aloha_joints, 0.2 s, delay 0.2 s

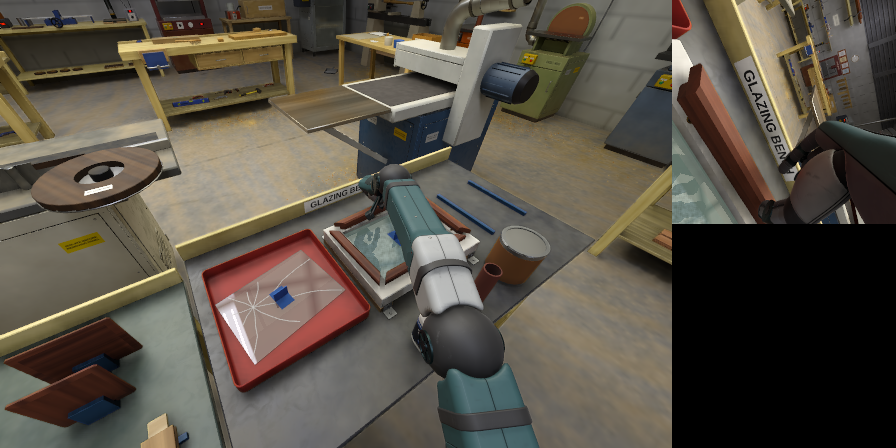R joints -64 63 31 36 -37, 432 743 107, 46 12 -88, -5 99 10, 23, tips 15 21 124, 15 73 125, 6 43 74. Torso joints 485. Base. Head 59 43. Camera -17 244 622, 38 62 -68, 85 -52 0
[-1.117, 1.094, 0.539, 0.634, -0.646, 0.24, 0.015, 0.021, 0.124, 0.015, 0.073, 0.125, 0.006, 0.043, 0.074, 0.485, 0.000, 0.000, 0.000, 1.024, 0.750]

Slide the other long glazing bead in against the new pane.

[-1.117, 1.090, 0.612, 0.565, -0.646, 0.18, 0.016, 0.023, 0.124, 0.016, 0.070, 0.125, 0.006, 0.044, 0.074, 0.485, 0.000, 0.000, 0.000, 1.024, 0.750]
